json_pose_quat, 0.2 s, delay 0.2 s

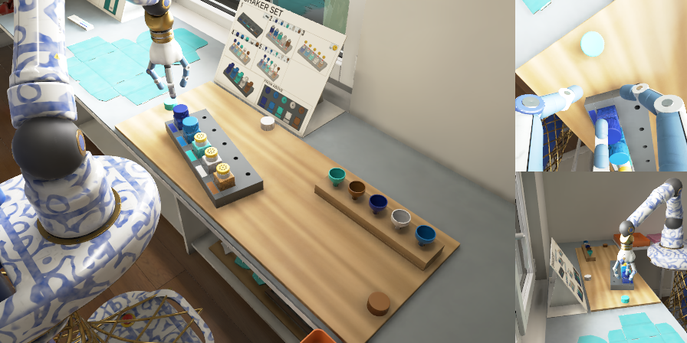R 468 301 124, 0 0 -100, 50 -87 0, 53, tips 0 -34 146, 30 17 147, -29 18 147. Base. Camera -40 -661 798, 47 55 -69, 75 -66 -2
{"arm": {"position": [0.468, 0.301, 0.124], "rotation": [0.000, 0.966, 0.258, -0.001], "gripper": 0.053, "thumb": [0.000, -0.034, 0.146], "index": [0.030, 0.017, 0.147], "middle": [-0.029, 0.018, 0.147]}, "base": [0.000, 0.000, 0.000]}

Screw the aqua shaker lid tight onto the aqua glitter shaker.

{"arm": {"position": [0.484, 0.353, 0.098], "rotation": [-0.002, 0.795, 0.607, 0.004], "middle": [-0.029, 0.019, 0.147]}}
